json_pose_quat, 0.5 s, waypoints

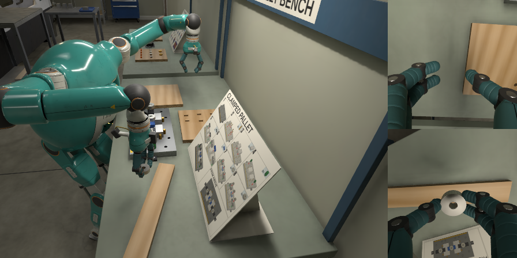R 481 -363 130, 1 -1 -100, -13 99 -1, 26, tips 0 -22 145, 12 21 146, -12 21 147. L 418 345 176, -1 0 -100, -90 -44 1, 36, tips 0 28 146, 12 -26 146, -12 -26 147. Base. Camera 769 -869 663, -21 80 -56, 96 28 3
{"right": {"position": [0.481, -0.363, 0.130], "rotation": [0.003, -0.064, 0.998, -0.006], "gripper": 0.026, "thumb": [0.000, -0.022, 0.145], "index": [0.012, 0.021, 0.146], "middle": [-0.012, 0.021, 0.147]}, "left": {"position": [0.418, 0.345, 0.176], "rotation": [0.003, 0.850, -0.527, -0.004], "gripper": 0.036, "thumb": [0.000, 0.028, 0.146], "index": [0.012, -0.026, 0.146], "middle": [-0.012, -0.026, 0.147]}, "base": [0.000, 0.000, 0.000]}

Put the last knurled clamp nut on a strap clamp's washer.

{"right": {"position": [0.440, -0.238, 0.130], "rotation": [0.003, -0.504, 0.864, -0.003], "gripper": 0.012, "thumb": [0.000, -0.010, 0.141], "index": [0.012, 0.011, 0.144], "middle": [-0.012, 0.011, 0.144]}, "left": {"gripper": 0.037}}
